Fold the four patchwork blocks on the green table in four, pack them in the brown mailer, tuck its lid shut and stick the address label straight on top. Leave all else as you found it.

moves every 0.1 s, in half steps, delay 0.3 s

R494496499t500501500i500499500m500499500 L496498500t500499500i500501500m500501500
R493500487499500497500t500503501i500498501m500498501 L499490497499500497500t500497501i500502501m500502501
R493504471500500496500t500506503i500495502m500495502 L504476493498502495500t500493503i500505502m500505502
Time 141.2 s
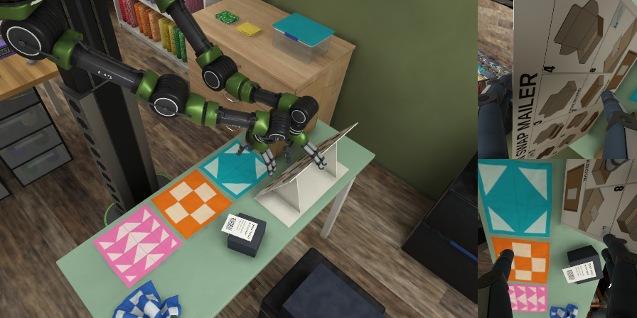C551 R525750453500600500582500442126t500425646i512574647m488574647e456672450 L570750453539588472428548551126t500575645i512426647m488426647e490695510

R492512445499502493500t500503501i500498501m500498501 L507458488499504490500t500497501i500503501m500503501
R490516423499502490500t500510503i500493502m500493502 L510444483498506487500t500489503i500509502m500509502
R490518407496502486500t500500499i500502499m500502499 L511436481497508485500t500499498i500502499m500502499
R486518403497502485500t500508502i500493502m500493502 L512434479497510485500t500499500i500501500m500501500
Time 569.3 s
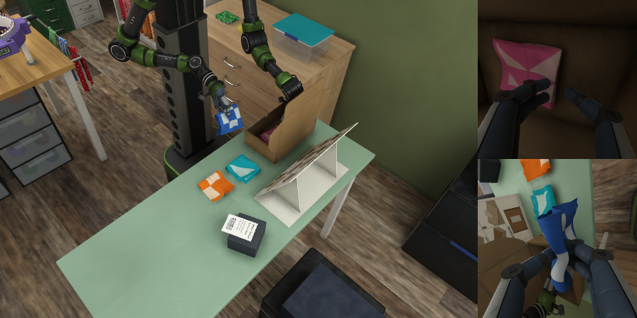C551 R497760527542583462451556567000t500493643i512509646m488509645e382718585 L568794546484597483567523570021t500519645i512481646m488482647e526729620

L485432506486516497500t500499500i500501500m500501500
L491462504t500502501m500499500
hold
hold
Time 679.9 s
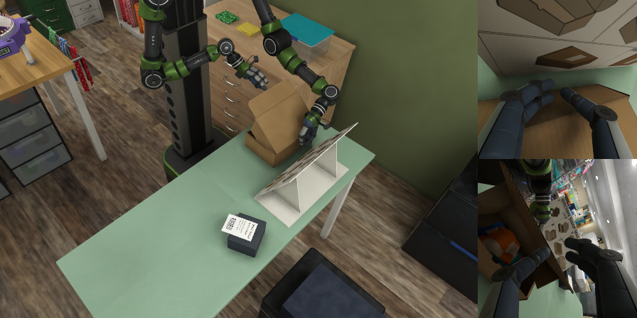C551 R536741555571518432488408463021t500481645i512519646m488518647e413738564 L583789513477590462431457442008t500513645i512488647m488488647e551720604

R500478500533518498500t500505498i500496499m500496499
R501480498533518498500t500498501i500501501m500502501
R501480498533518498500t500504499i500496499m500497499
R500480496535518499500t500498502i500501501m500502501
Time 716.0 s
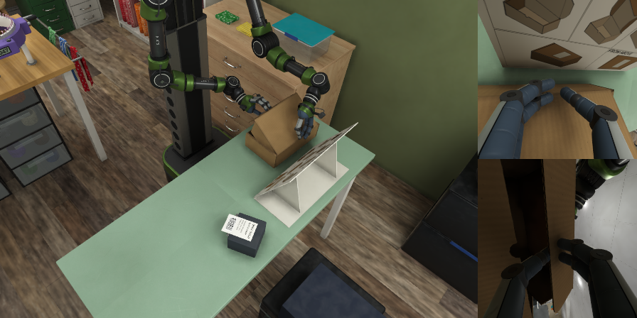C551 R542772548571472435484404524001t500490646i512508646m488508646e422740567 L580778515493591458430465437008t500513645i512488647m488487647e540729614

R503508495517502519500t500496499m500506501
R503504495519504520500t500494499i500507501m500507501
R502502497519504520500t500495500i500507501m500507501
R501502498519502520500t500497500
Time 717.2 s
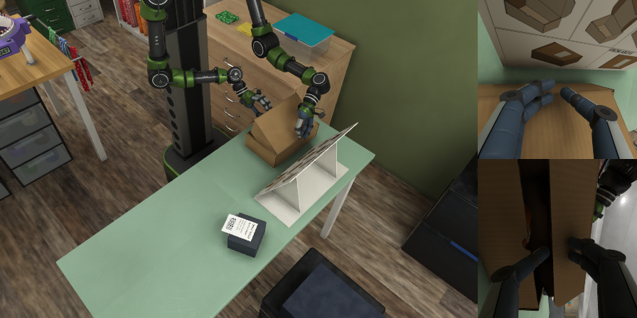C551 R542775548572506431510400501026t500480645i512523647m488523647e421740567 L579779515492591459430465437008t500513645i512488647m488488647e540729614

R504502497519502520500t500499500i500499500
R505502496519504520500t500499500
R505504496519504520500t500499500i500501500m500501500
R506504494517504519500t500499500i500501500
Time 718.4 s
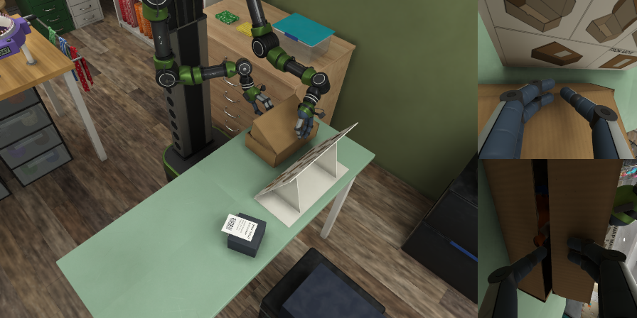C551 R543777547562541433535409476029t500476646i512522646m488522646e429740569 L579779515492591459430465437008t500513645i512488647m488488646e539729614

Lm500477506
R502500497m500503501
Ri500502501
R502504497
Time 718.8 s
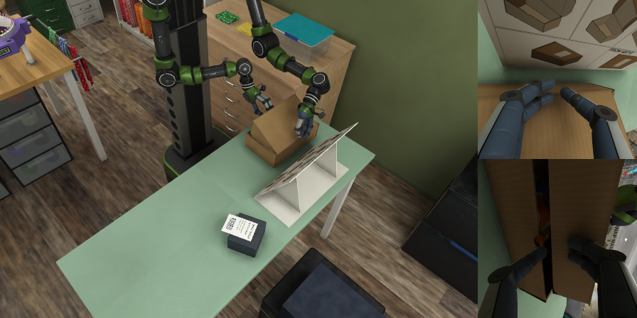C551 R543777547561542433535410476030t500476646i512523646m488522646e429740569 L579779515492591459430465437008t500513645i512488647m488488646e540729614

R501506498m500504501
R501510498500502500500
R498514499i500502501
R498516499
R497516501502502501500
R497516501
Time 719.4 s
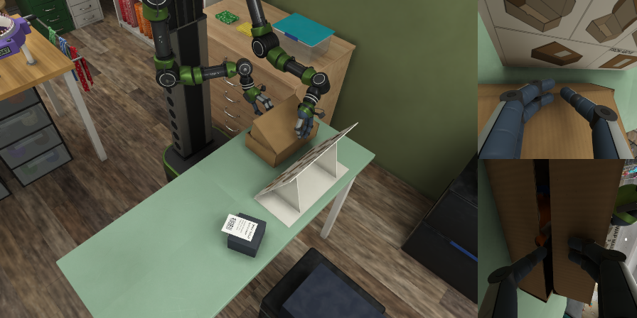C551 R543778547561542433535410476030t500476646i512523647m488523647e429740569 L579779515492591459430465437008t500513645i512488647m488488646e540729614

R497516501
R497516501503502504500m500502501
R496516503
R498516503i500501500m500501501
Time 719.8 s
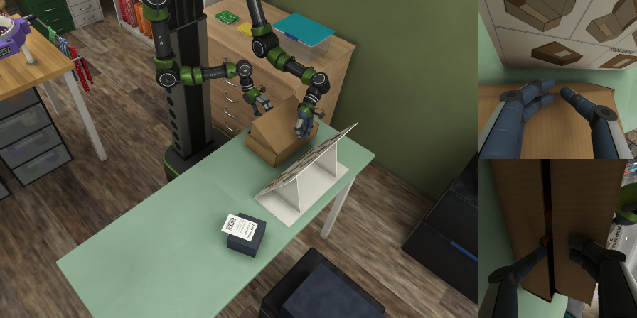C551 R542780548560542432535410475031t500476646i512524647m488524647e429740569 L579779515492591459430465437008t500513645i512488647m488488646e539729614

R496516503503500502500
R496514503503500502500i500500501
R496514503i500500501
R496512503 Lm500477506
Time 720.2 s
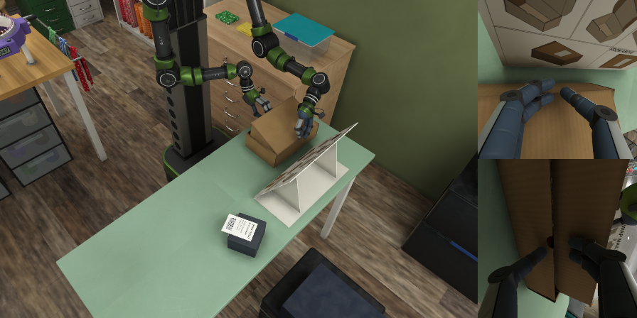C551 R542782548559543432536410474031t500476646i512524647m488524647e430740569 L579779515492591459430465437008t500513645i512488647m488488646e539729614

R496510503502500501500i500501500m500501500
hold
R500504500
Ri500501500
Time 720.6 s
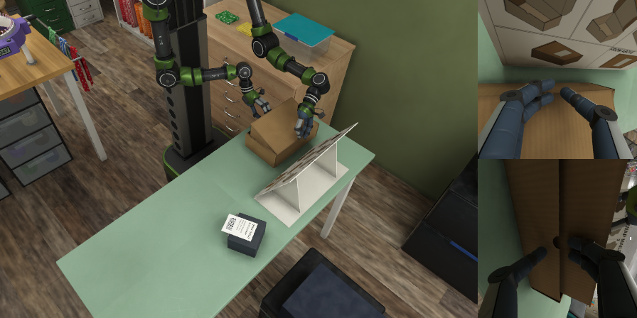C551 R541784549559544433536411473030t500476646i512523647m488523647e429740569 L579779515492591459430465437008t500513645i512488647m488488646e539730614

hold
hold
R495494504507500499500t500499500i500503500m500503501
R490488513513500498500t500498500i500504500m500504501
R487476516521500500500
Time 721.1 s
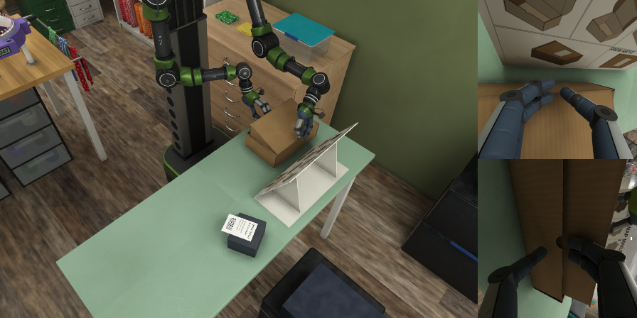C551 R541785549559545433537411473030t500476646i512522647m488523647e429740569 L579779515492591459430465437008t500513645i512488647m488488647e539730614

R487466516525502505500t500498500i500503500m500504500
R490454513526502510500i500501500m500501499
R493446508527502517500i500501500
R498440503527500522500t500499500 Lm500477506
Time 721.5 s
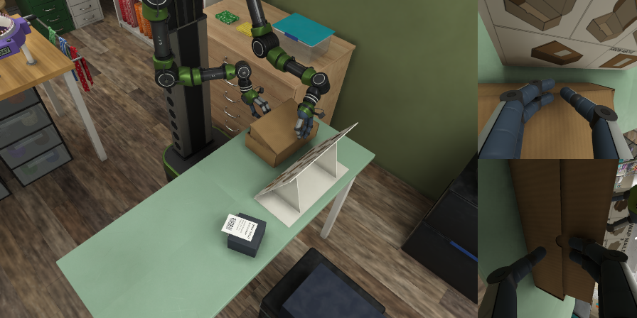C551 R540784551559548435536412468034t500475646i512525646m488525647e428740569 L579779515492591459430465437008t500513645i512488647m488488647e539730614

R503438499526500524500t500499500i500501500m500501500
R511442488526500524500t500499500
R521450479526500524500
R528470470522500522500
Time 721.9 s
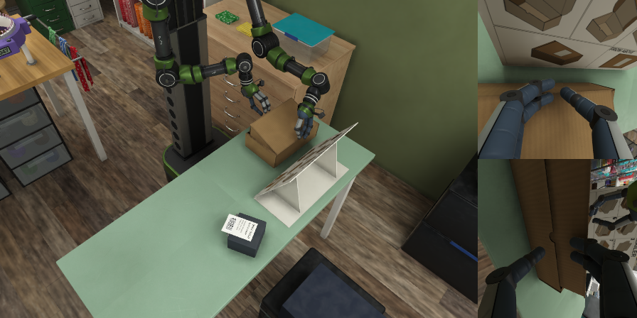C551 R538777552554561443542421455036t500473646i512526647m488526646e430740569 L579779515492591459430465437008t500513645i512488647m488488647e539730614

R531490465518500517500
R529508468513500514500
R525514472509500509500
R514512483
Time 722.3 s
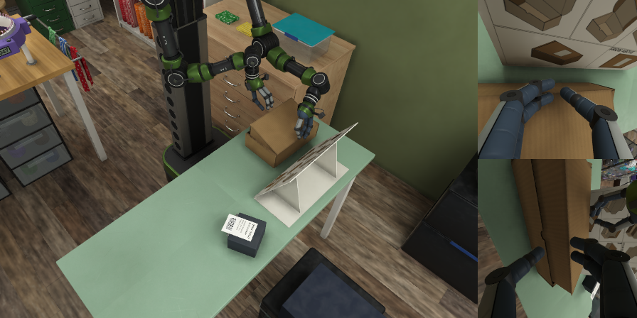C551 R541769550546575452551434445038t500472646i512527647m488527646e442740569 L579779515492591459430465437008t500513645i512488647m488488647e539730614

R508508490
hold
hold
hold
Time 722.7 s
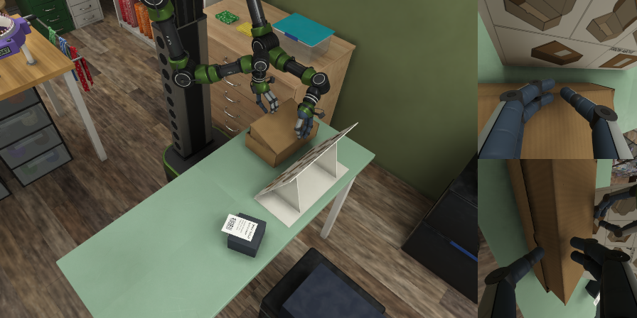C551 R545770546541581457556441442038t500472646i512527647m488527646e449739568 L579779515492591459430465437008t500513645i512488647m488488647e539730614

hold
R497504501
R496508503
R495512504
R495512504
R495512504
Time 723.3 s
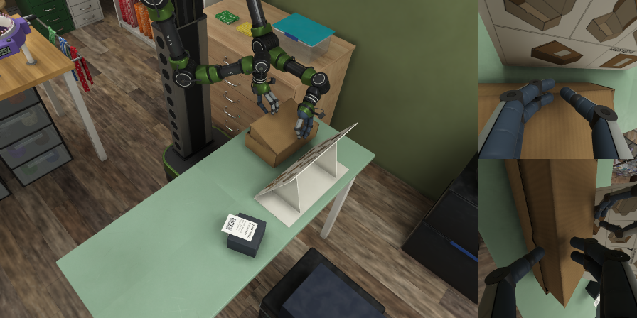C551 R545771545541581457556441442038t500472646i512527647m488527646e450739568 L579779515492591459430465437008t500513645i512488647m488488647e539730614

R495514504
R495514504
R496516503
R496516503
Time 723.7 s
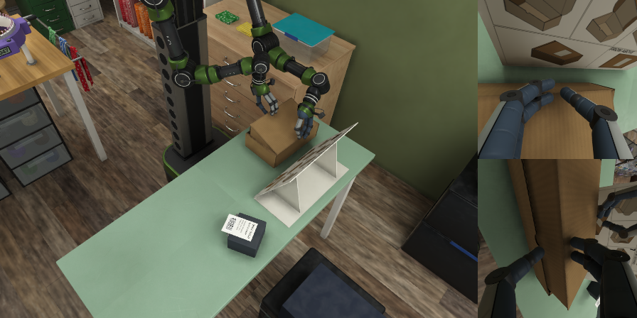C551 R545773546541581457556441442038t500472646i512527647m488527646e449739568 L579779515492591459430465437008t500513645i512488647m488488647e539730614

R496516503m500499500
R495516504
R495514504i500499500
R496514503
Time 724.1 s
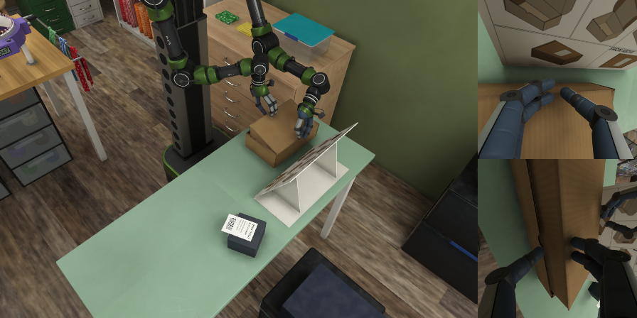C551 R544775546541581457556441442038t500472646i512528647m488528647e448739568 L579779515492591459430465437008t500513645i512488647m488488647e539730614

R496514503 L495516504
R496516503
R496516503
R496516503 L495518504
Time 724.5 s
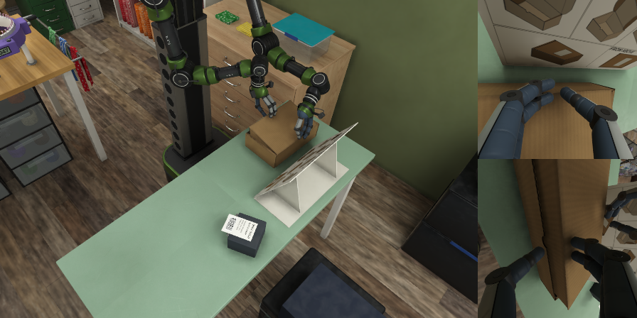C551 R544777547541581457556441442038t500472646i512528647m488528647e446739568 L579779515492591459430465437008t500513645i512488647m488488647e539730614

R498516503i500498500
R498516503m500498500
R499516502
R497514501
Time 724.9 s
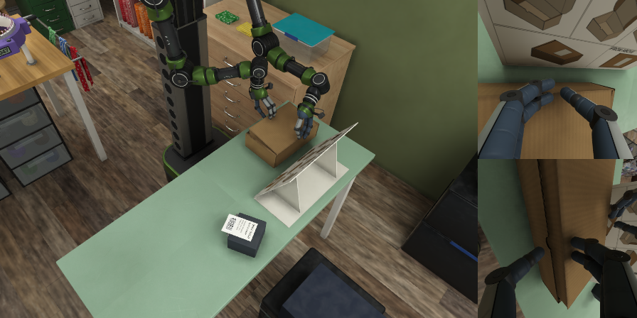C551 R543780547541581457556441442038t500472646i512528647m488528647e446739568 L579779515491591459430465437008t500513645i512488647m488488647e539730614

R497516501
R497516501
R499516502
R499516502 Lm500478505
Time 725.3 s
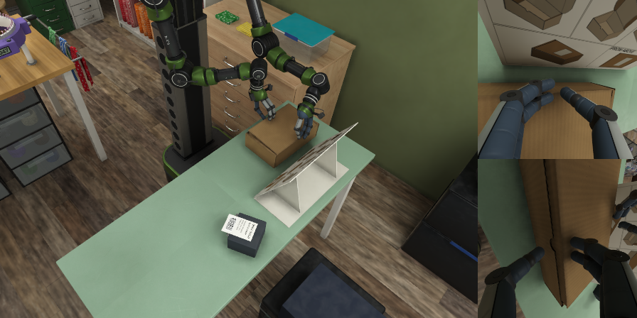C551 R543782548541581457556441442038t500472646i512527647m488527647e445739568 L579779515491591459430465437008t500513645i512488647m488488647e539730614

R499514502
R499512502
hold
R498506499
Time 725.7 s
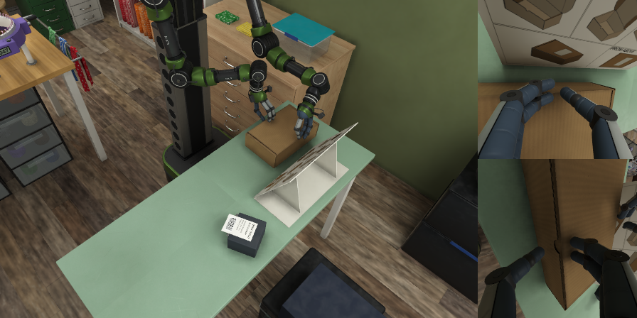C551 R543785548541581457556441442038t500472646i512527647m488527647e445739568 L579779515491591459430465437008t500513645i512488647m488488647e539730614

hold
hold
R497484501497500496500 L497506505
R495464502494500494500 L497492505
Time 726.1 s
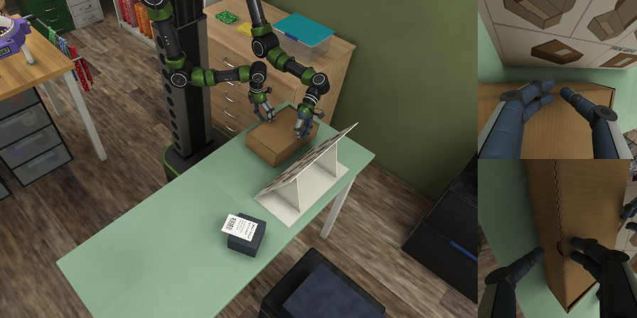C551 R543786548541581457556441442038t500472646i512527647m488527647e444739568 L579779515491591459430465437008t500513645i512488647m488488647e539730614

R493436496485500485500i500500499m500500499 L495470509
R489418487479500479500i500501500m500501500 L498450512
R484414468473500474500 L498438515m500487502
R478420449472500473500 L500428516m500507498
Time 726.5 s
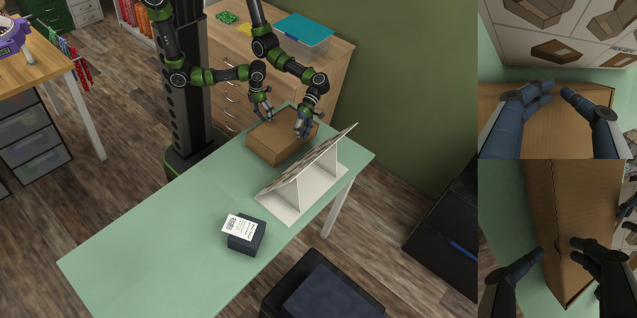C551 R542784548542579456554439443037t500472646i512526647m488526647e443740569 L579779515491591460431465437010t500513645i512488647m488484648e539730614

R474438433474500476500 L501428519m500517496
R471454424478500481500 L504428521m500518496
R466468417483502486500 L507430524m500512497
R465476412484502487500 L509432525
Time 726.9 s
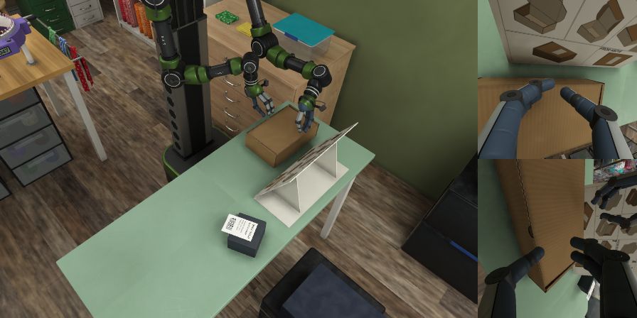C551 R541770542552566446545425452038t500472646i512527647m488527647e436740569 L579769518491591459430465437016t500513645i512488647m488472650e538731616

R460480407486502488500 L508432527
R456484402486500488500 L506432526
R454484399486500488500 L508432527
R451488395486500488500 L509432525
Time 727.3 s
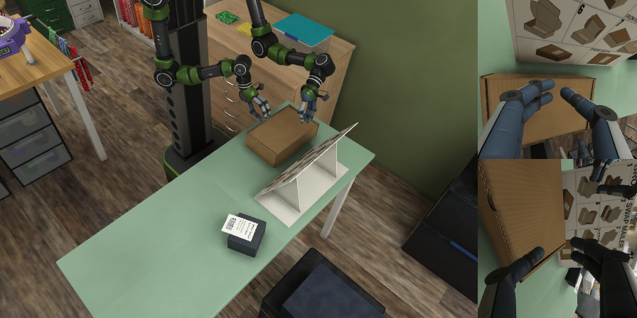C551 R536765529557556440539417459038t500472646i512527647m488527647e429740570 L580758521492591460431465437008t500513645i512488647m488487647e539731617

R449488394484500487500 L510436526
R448492396486500488500 L510442524
R446492399486500488500 L509452521
R447494402488498489500 L506462517
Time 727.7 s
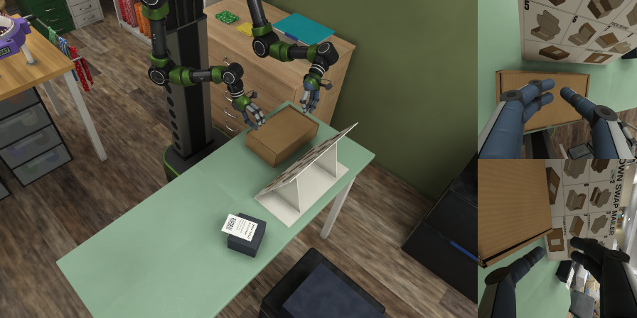C551 R529763512561548437533412465038t500472646i512527647m488527647e423740573 L582748525491591459430465437008t500513645i512488647m488487647e540730617

R444496403488494489500 L504476514
R442496403491490488500
R440496402492486489500
R436496400492484489500
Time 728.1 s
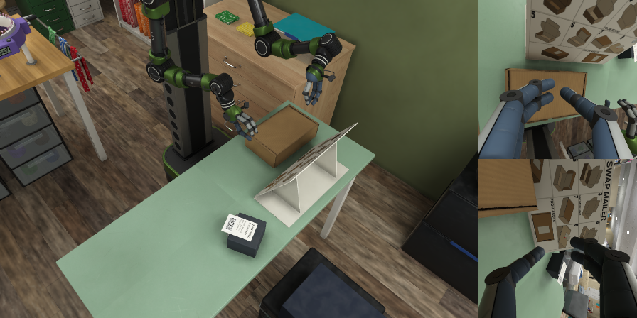C551 R521761496565539435527408472038t500472646i512527647m488527647e421739577 L583740528491591460430465437008t500513645i512488647m488488647e542730617

R436496400493484492500
R434496401493484492500i500499500m500499500
R434498401493484492500
R434496401493482492500
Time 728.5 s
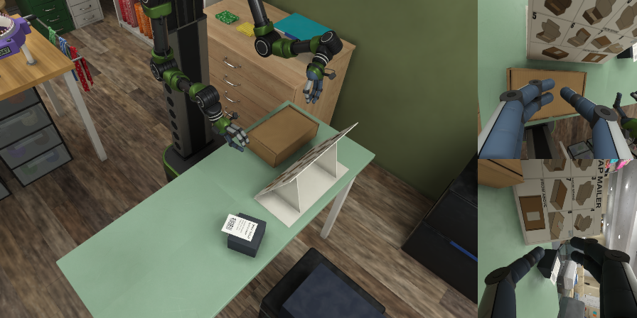C551 R512761480572533439524405477038t500472646i512527647m488527647e424740579 L583739529491591460430465437008t500513645i512488647m488488647e543729617

R434496401491482491500
R433496403491482491500t500502500i500499500m500499500
R435498404494484490500t500501500
R436498405494484490500
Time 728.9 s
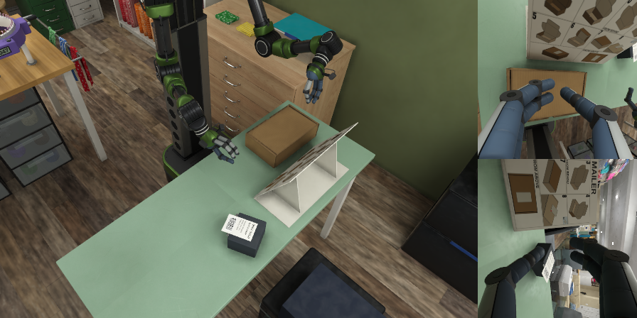C551 R502760464579527445521404483037t500472646i512526647m488526647e430740573 L583739529491591460430465437008t500513645i512488647m488488647e543729617

R440498407494484490500
R443496409493484492500
R449496412493484492500
R452498414493482492500t500501500
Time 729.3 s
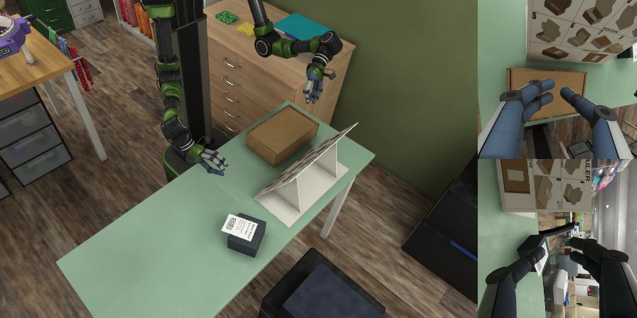C551 R492760449585520452517402488035t500473646i512525647m488525647e433740560 L583739529491591460430465437008t500513645i512488647m488488647e543729617

R457498417494484490500 L499498502
R465500419492486489500
R483500420492492486500i500499500m500499500
R501504420493496484500t500501500
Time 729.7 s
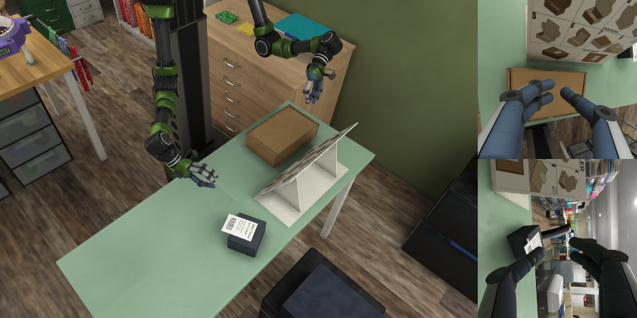C551 R485760434591514460513401493035t500474646i512525647m488525647e433737544 L583739529491591460430465437008t500513645i512488647m488488647e543729617

R514504430494498485500
R519504442495500488500i500499500m500499500
R516502463
hold
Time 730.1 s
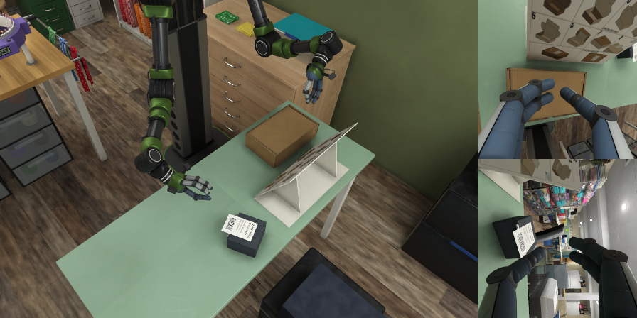C551 R482760421593505464505400498033t500475646i512525647m488525647e431731529 L583739529491591460430466437008t500513645i512488647m488488647e543729617

hold
hold
hold
hold
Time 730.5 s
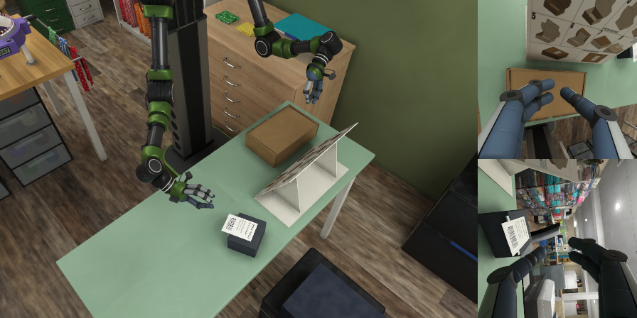C551 R484761415593501465501400499032t500475646i512524647m488524647e432726520 L583739529491591460430466437008t500513645i512488647m488488647e543729617

hold
hold
R500496504
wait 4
R501500503 L499504502
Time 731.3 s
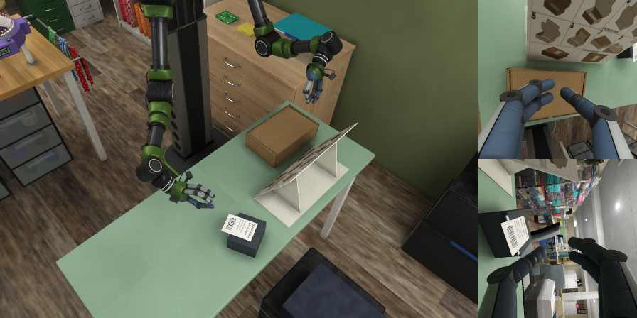C551 R484761415593501464501400499032t500475646i512524647m488524647e432726520 L583739529491591460430466437008t500513645i512488647m488488647e543729617

R501512503e501514498 L499516502e501516498
R501530503e501532498 L498532503e501534498
R500550504e500548496 L500552504e500550500
R499564502e501552494 L501564503e499556502
R499562502e500554496 L501564503e499558502
R499562502e500554496 L501562503e500558500
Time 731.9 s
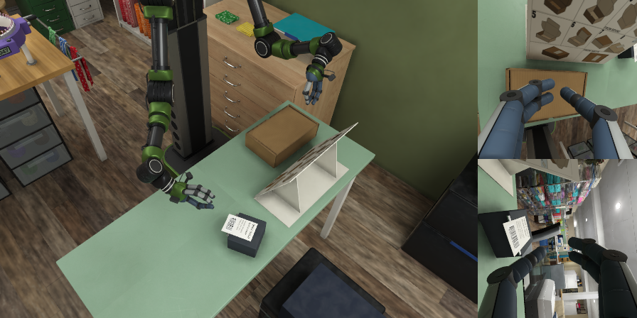C551 R485763415593501464501400499032t500475646i512524647m488524647e432728520 L583741529491591460430466437008t500513645i512488647m488488647e543731617

R501556503e501556498 L501556503e501556498
R500554504e501556498 L500554504e501556498
R501548503e501556498 L499550502e502554497
R499538502e500554500 L499538502e505550496
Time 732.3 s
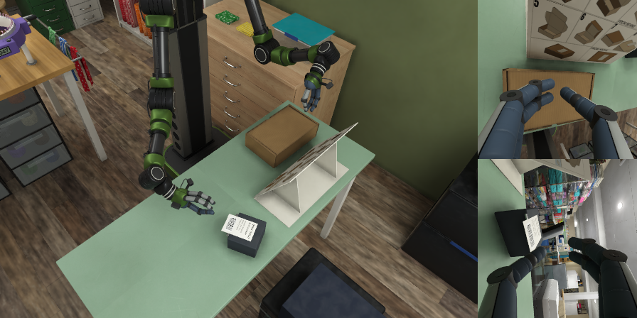C551 R485773415593501464501400499032t500475646i512524647m488524647e432737520 L583752529491591460430466437008t500513645i512488647m488488647e542740617

L499522502
hold
hold
R500498504
